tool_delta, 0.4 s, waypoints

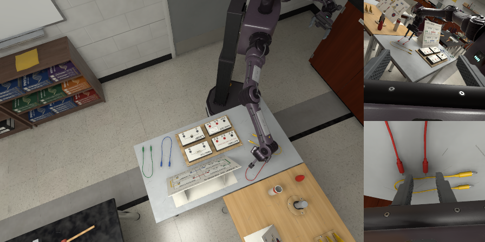R 392 1364 394, 28 92 27, -78 5 63, 36. L 769 1046 1086, -52 7 -85, -79 -43 44, 110. Base. Camera 1437, -7 90 43, 100 8 0

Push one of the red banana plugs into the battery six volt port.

R504500508497497509500 L500500500 B500500500
